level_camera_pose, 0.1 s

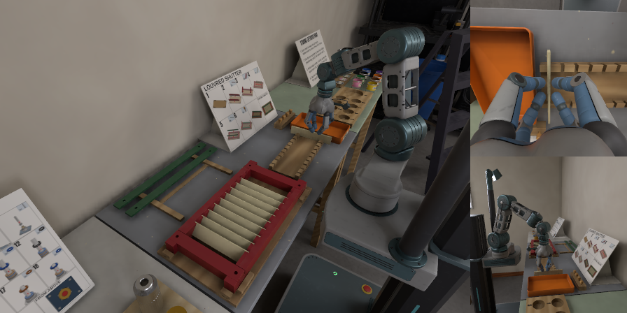R 369 628 1074, 0 100 0, -98 0 -22, 24, tips 0 -22 157, 21 0 157, 0 21 157, -21 0 157. Base. Camera 696, 0 59 81, 100 -1 0
R592657519500600500402500478024t500500500i500500500m500500500r500500500 B500500500

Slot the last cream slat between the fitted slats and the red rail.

R592658519500600500402500478024
